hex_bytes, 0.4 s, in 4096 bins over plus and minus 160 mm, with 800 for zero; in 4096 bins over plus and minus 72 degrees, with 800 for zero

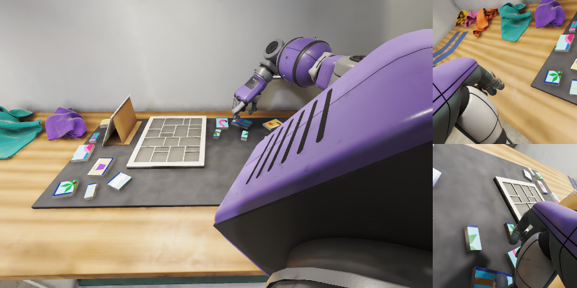R 97 346 561, -12 99 8, -79 -5 -61, 29, tips 16 17 108, 16 77 108, 7 44 74, -10 41 66. L -305 198 123, 0 100 0, 87 0 -49, 96, tips 15 12 123, 21 -106 124, 4 -106 125, -13 -107 122. Base. Head -61 40. Camera 404, 0 64 77, 100 0 0

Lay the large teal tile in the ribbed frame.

7927419277EA7F7758AF7800800800800800800800800800800800800800800800800800800000800800800800800800800800800800800800800800800800800
